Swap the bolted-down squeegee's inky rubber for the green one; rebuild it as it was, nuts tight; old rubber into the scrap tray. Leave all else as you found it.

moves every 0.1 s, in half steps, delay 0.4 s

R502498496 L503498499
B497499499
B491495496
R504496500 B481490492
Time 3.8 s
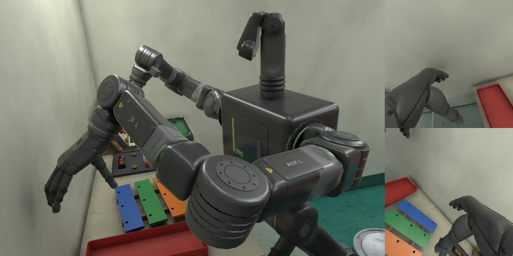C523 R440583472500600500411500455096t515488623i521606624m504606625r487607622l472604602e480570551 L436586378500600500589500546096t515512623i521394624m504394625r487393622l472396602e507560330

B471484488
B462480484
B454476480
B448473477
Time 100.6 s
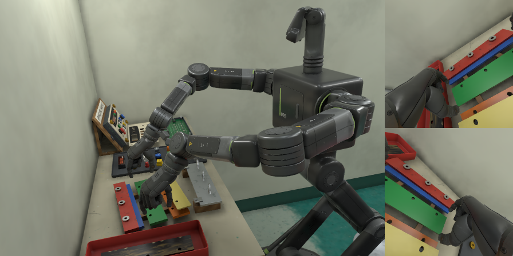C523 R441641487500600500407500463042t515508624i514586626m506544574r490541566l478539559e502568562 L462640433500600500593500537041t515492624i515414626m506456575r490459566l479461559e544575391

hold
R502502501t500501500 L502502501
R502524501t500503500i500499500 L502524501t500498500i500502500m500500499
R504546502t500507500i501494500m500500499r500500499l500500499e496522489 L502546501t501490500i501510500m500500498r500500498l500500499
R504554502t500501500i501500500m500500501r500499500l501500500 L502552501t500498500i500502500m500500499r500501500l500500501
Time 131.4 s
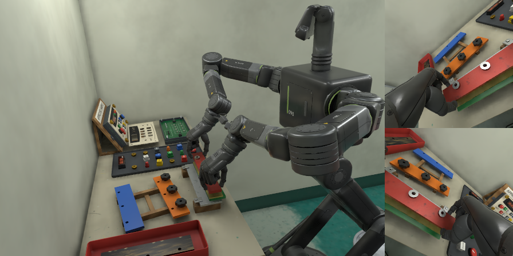C523 R496637510500600500402500478025t515520624i515573625m506545563r490542556l478541551e519561590 L507637453500600500598500521025t515481624i515427626m506455562r490458556l478459551e559572385

R503508499 L504508500
R503512499 L503510499
L503508499
Lt502486498r500499499l500499500
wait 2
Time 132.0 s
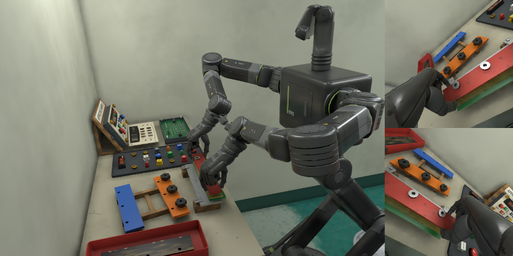C523 R496638510500600500402500478025t515520624i515573625m506545563r490542556l478541551e519562590 L508638453500600500598500521025t515481624i515427626m506455562r490458556l478459551e559573385

R502506501 L502504501
R502514501 L500512500
R502518501 L500518500
R503514499 L503514499
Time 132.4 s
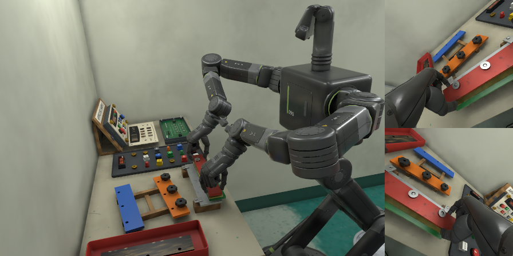C523 R496639509500600500402500478025t515520624i515573625m506545563r490542556l478541551e519563589 L508639453500600500598500521025t515481624i515427625m506455562r490457556l478458551e559573385

hold
R503500499 L503500499
hold
hold
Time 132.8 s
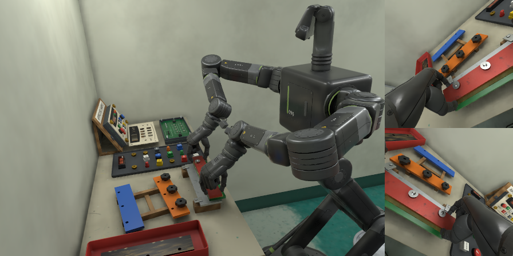C523 R496642510500600500402500478025t515520624i515573625m506545563r490542556l478541551e518565589 L508642453500600500598500521025t516481625i515427625m506455562r490457556l478458551e559575385

hold
hold
R501498498
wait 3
Rt501507499i501493499 L502500501t501492499i501507499
R500498500500502500500t501500500i500499500 L502500501500502500500t500501500i500501500
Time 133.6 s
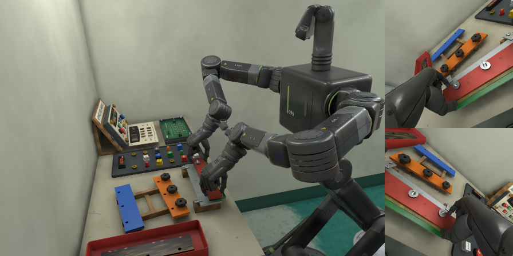C523 R496643509500600500402500478025t515520624i515573625m506545563r490542556l478541551e518565589 L508643453500600500598500521025t516481625i515427625m506455562r490457556l478458551e559576385

Rt500499500i500501500 Li500499500
R503498499500502500500t500499500i500502500 L503500499500502500500t500501500i500498500
R503498499500502500500t500499500i500502500e499494497 L503498499500502500500t500502500i500498500
R503492499500504500500t500498500i500503500e496490496 L503492499t500503500i500498500e501488498
R502470501t500496500i500504500m500499504r500500502l500500502e504478497 L503470499t500506500i500495500m500501504r500501504l500502503
R498444499500498500500m500498507r500498506l500499503 L500444500499498502500t500503500i500496500m500502507r500501503l500501503
R483430489500476500500m500498507l501498506 L486430497499478502500m500502507r500502506l501502505
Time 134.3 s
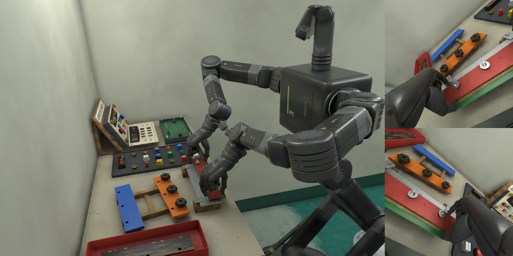C523 R496643509500600500402500479028t515517624i515575625m506545563r490542556l478541551e518565589 L508643453500600500598500520028t515483625i515425626m506455562r490457556l478458551e559576385

R466434479500452500500i500501500m500500506r500499503 L470434494500454500500m500500507r500501504
R445454466500432500500m500501504r500500502l500500503 L453454492500432500500m500500505l500500503
R438480463500422500500m500501503r500500502l500500502e505478498 L445478490500422500500r500500502l500500503e447492565
R438496463500422500500e495482482 L447496489500422500500r500500502l500500502e449502566
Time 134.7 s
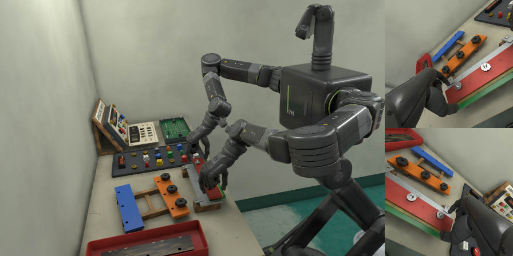C523 R496638509500600500402500480032t515514624i515579625m506543567r490541559l478541553e518561589 L508638453500600500598500520034t515487625i515421626m506456566r490458558l478459553e559572385

R444498465499428502500m500500501r500500502e490490475 L454498488500430500500m500500501r500500502e458504562
R450496466499436502500r500500502l501500501 L462498490500438500500r500500502l501500501
R453496468499438502500e478540476 L464498491498440499500e469494558
R452498467499436502500e470580474 L462500492498438499500l500501501e471478564
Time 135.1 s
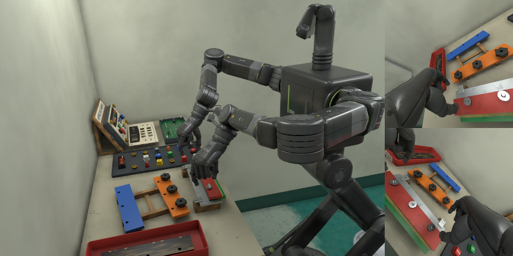C523 R485629503501600501421501439034t515513624i515580625m506544573r490540564l478540558e521555590 L498629451500600501579500561033t515487625i515420626m506457574r490459563l478460558e550568396

R449500468499434502500e467604463 L456498489497436501500e471476573
R449504468497432501500e468606444 L455502491499436502500e472494571
R456520471498438499500e473586433 L460518491500442500500r500500501e477522564
R468538475499450502500 L470536489500452500500e480534555
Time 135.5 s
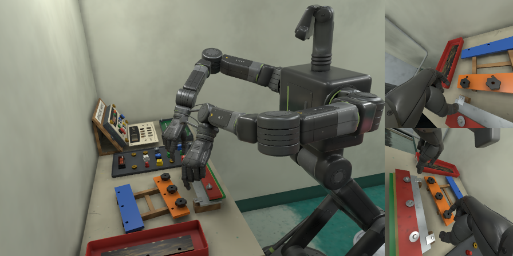C523 R476629497501600501450501414034t515513624i515580625m506543574r490540566l479539559e518557586 L491629449500600501551499586033t515487625i515420626m506457574r490459565l479460559e545569404

R483534485499470502500 L484532492500470500500
R495514493 L496514496499486502500
hold
hold
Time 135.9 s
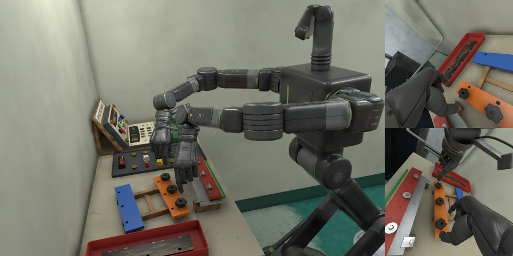C523 R466631491501600500490500400034t515513624i515580625m506543574r490540566l479540559e512576576 L482630448500600500511500599033t515487625i515420626m506457574r490459566l478461560e539567417

hold
hold
hold
R501498498 L499498497
